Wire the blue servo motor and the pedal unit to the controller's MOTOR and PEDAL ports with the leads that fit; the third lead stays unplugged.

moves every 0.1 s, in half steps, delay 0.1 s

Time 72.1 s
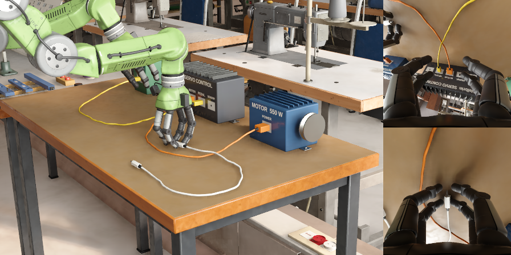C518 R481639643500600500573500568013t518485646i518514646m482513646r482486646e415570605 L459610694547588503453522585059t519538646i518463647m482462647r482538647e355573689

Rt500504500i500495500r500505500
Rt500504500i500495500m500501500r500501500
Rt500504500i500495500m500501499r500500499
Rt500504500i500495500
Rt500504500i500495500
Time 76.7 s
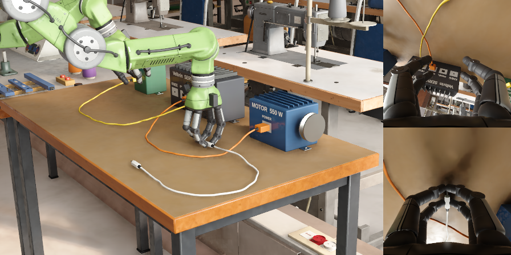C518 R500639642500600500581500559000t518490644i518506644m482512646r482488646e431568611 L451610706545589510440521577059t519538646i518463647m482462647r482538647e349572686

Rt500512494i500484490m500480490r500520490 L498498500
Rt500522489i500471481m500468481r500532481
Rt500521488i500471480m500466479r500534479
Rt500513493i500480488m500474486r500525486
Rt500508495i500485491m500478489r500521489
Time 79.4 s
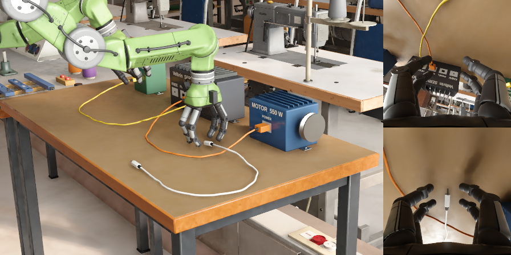C518 R500635642501600500581499559048t518467647i518531647m482533646r482467647e429567610 L452610706545589510440521577059t519538646i518463647m482462647r482538647e349572686

R494436498507500484500
R494428498509500475500
R494428498510500471500
R496438498511500473500
R498458498509500481500
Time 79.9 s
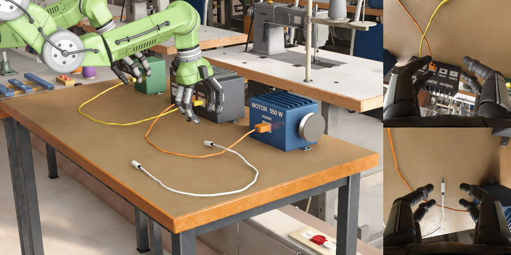C518 R500617642522597509578477558049t518467647i518532647m482533646r482467647e417569604 L451610706545589510440521577059t519538646i518463647m482462647r482538647e349572686

R498478500505500490500
R500490500
hold
hold
hold
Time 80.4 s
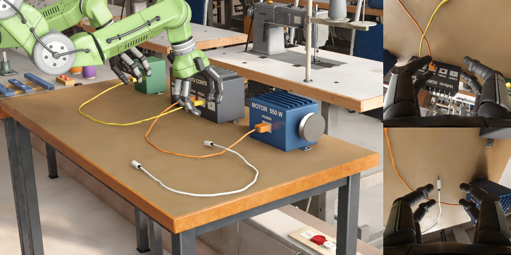C518 R500614642527596511577472557049t518467647i518532647m482533646r482467647e415569603 L452610706545589510440521577059t519538646i518463647m482462647r482538647e350572686

hold
hold
hold
hold
hold
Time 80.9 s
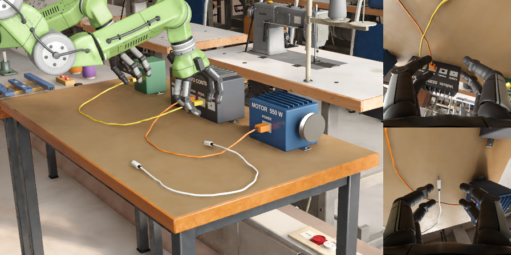C518 R500614642527596511577472557049t518467647i518532647m482533646r482467647e415569603 L451610706545589510440521577059t519538646i518463647m482462647r482538647e350572686

hold
hold
hold
hold
hold
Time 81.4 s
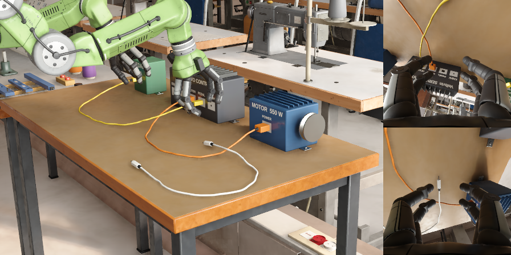C518 R500614642527596511577472557049t518467647i518532647m482533646r482467647e415569603 L451610706545589510440521577059t519538646i518463647m482462647r482538647e350572686

done
